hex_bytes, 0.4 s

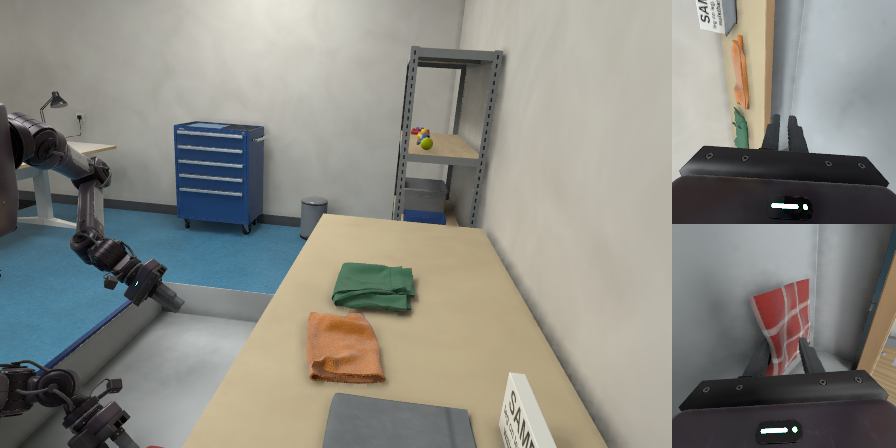R -341 722 699, 72 65 -22, 65 -75 -10, 42. L -367 561 1050, 83 55 -11, -54 84 8, 11. Base. Camera 1417, 2 29 96, 100 -6 0

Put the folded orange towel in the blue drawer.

7FA7317008008008009EE800800800800800800E5F800800800
